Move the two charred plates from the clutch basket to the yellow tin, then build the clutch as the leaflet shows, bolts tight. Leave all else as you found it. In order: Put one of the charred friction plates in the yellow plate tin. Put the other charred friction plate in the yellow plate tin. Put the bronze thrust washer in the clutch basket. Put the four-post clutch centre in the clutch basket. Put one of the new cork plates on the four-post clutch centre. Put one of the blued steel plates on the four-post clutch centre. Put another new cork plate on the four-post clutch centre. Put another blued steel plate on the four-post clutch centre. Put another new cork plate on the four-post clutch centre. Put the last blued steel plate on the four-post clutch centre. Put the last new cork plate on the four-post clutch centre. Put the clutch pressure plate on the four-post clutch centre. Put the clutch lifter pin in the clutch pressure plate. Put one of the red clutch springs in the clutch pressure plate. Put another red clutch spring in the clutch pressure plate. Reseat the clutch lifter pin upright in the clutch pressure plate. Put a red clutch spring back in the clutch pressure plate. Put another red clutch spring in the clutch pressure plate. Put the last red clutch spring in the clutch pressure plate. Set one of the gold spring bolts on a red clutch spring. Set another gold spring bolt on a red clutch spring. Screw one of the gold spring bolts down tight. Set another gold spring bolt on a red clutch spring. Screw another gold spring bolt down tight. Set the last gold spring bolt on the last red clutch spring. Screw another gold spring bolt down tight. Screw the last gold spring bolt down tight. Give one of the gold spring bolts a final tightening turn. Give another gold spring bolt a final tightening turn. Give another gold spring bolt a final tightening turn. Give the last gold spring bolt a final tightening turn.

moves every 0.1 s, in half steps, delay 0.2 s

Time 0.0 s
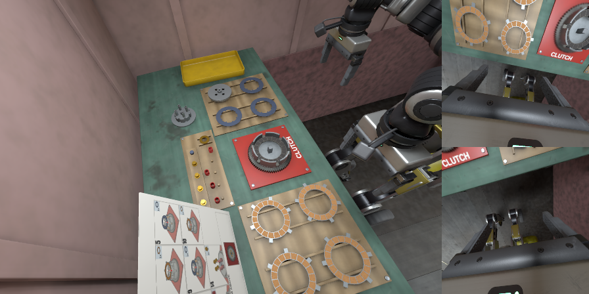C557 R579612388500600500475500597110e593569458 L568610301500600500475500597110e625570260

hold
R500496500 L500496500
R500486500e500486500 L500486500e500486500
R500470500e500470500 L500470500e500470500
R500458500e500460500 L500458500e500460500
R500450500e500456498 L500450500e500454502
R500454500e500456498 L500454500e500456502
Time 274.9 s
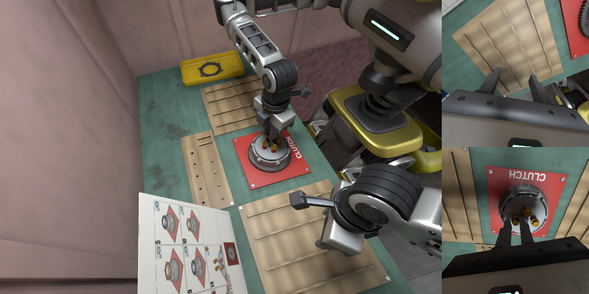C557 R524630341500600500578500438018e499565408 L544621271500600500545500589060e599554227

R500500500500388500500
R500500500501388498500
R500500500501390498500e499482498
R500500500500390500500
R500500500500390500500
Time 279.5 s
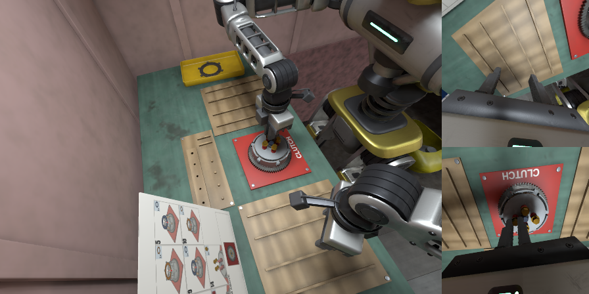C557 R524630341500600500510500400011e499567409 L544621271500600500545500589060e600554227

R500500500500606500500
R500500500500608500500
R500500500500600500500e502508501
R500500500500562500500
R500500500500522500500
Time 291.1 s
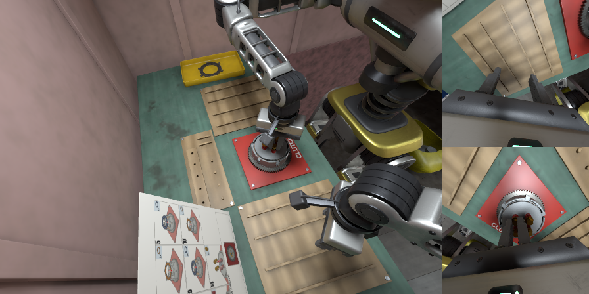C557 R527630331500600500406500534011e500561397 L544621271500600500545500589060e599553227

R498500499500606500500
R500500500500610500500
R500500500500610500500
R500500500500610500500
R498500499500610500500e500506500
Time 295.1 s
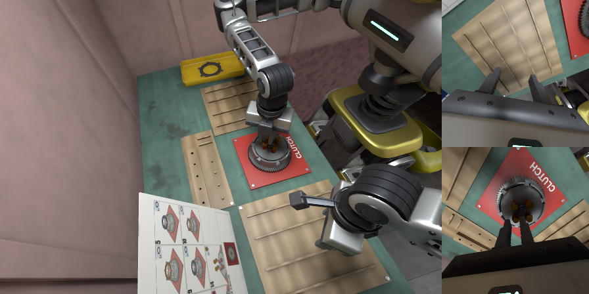C557 R520627335500600500599500486018e500567404 L544621271500600500545500589060e599554227

R500500500501388498500
R501502498498390499500
R500504500498390499500
R500504500500390500500
R500504500500390500500
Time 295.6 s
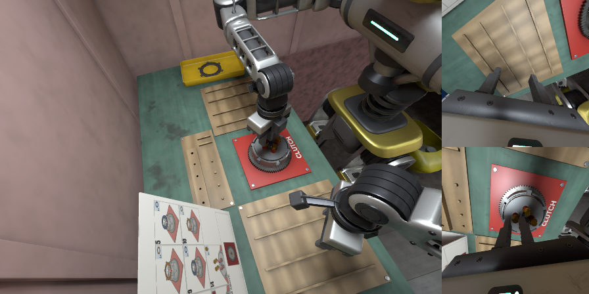C557 R520627335500600500562500578018e499565404 L544621271500600500545500589060e599554227

R500504500500390500500
R500504500500390500500
R500504500500390500500
R500506500500390500500
R500506500500390500500
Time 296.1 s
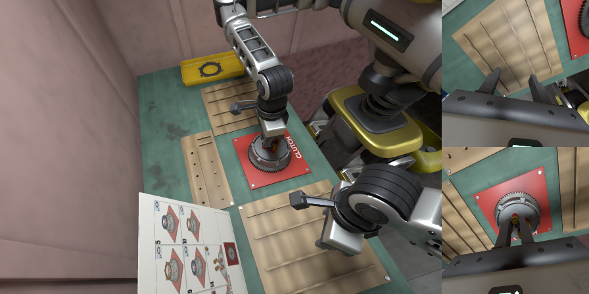C557 R521628335500600500464500593018e499564403 L544621271500600500545500589060e599554227

R500504500500398500500
R500504500500424500500
R500504500500452500500
R500502500500478500500
hold
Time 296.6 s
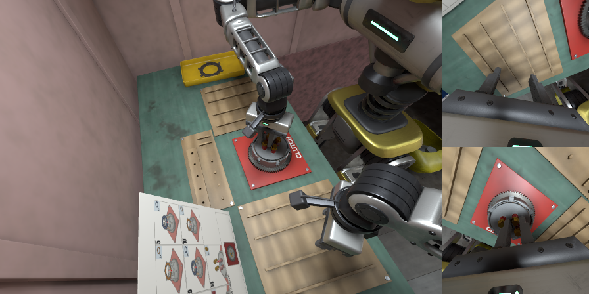C557 R521630335500600500408500540018e499563403 L544621271500600500545500589060e599554227

hold
R500500500500500500482
Re500494500
hold
hold
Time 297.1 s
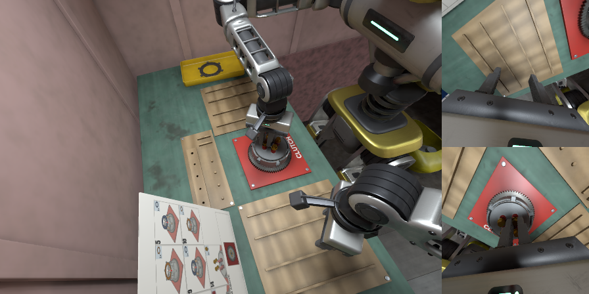C557 R521630335500600500407500538011e499562403 L544621271500600500545500589060e599553227

R498500499500514500500
R498500499500554500500
R498500499500590500500
R500500500500602500500
R500500500500604500500
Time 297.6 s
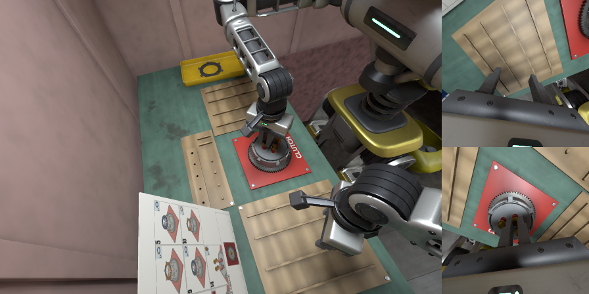C557 R521630335500600500427500569011e499563403 L544621271500600500545500589060e599553227

R498500499500606500500
R498500499500606500500e499504504
R498500499500604500500
R498500499500604500500
R499500502500606500500
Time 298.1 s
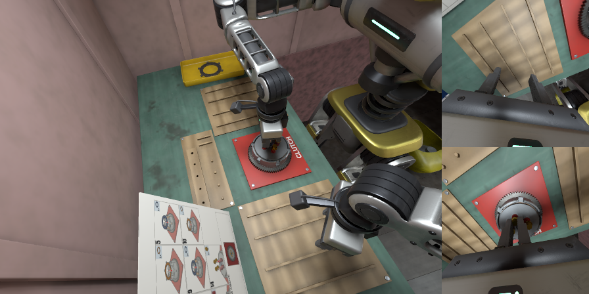C557 R521630335500600500517500599011e499565403 L544621271500600500545500589060e599554227

R499500502500606500500
R500500500502606501500
R500500500502606501500
R499500502500604500500
R499500502500604500500
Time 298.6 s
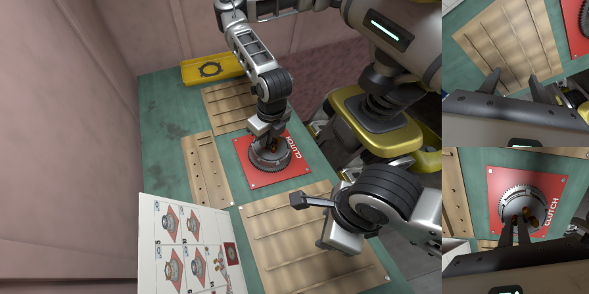C557 R521630335500600500592500540011e500569404 L544621271500600500545500589060e599554227

R500500500502606501500
R500500500502606501500
R500500500500606500500e500504500
R500500500500606500500
R500500500500606500500
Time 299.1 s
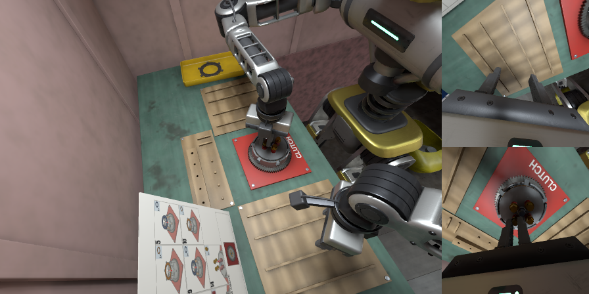C557 R521630335500600500584500445011e500571404 L544621271500600500545500589060e599554227

R500500500500594500500
R500500500500556500500
hold
hold
R500500500500502500510
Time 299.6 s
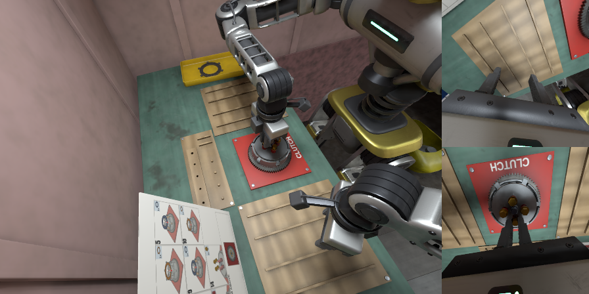C557 R521630335500600500536500407012e501574404 L544621271500600500545500589060e599554227

R500500500500502500506
hold
hold
hold
R500494500500488500500
R500484500500472500500
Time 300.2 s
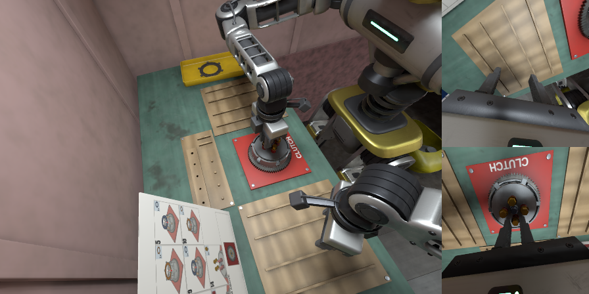C557 R521630335500600500535500406018e501574404 L544621271500600500545500589060e599554227

R506482502500462500500
R513488504500460500500
R529494508500462500500
R544498512500462500500
R543500510500462500500
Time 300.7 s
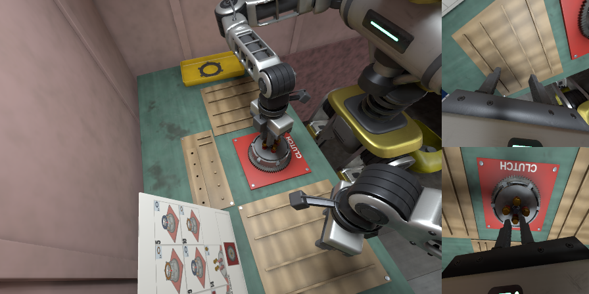C557 R523627336500600500560500420018e500571404 L544621271500600500545500589060e599554227

R529502506500460500500
R513502504501440498500
R503500503501412498500
R500500500500396500500
R500500500500392500500
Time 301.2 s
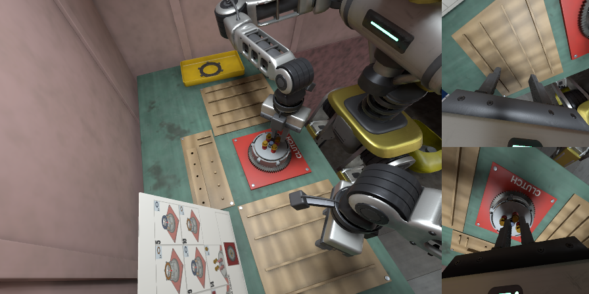C557 R531627338500600500590500457018e500570403 L544621271500600500545500589060e599554227

R500500500500390500500
R500500500500390500500
R502500501500390500500
R500500500501390498500
R500502500501390498500
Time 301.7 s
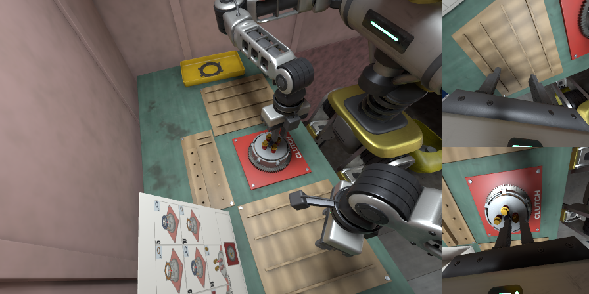C557 R531627338500600500584500555018e500567402 L544621271500600500545500589060e599554227

R500504500500390500500
R500504500498390499500
R500504500498390499500
R500504500500390500500
R500504500500388500500e499482496
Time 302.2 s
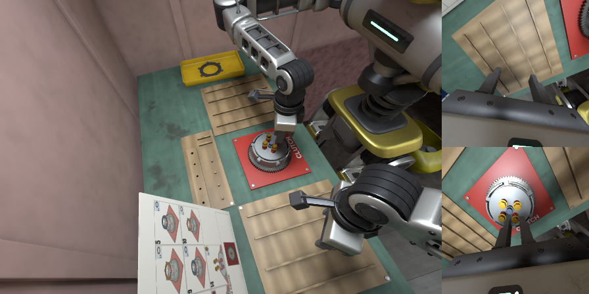C557 R531628338500600500495500600018e499565402 L544621271500600500545500589060e599554227

R500504500500388500500
R500504500500390500500
R501504498500390500500
R500504500500392500500
R500504500500416500500
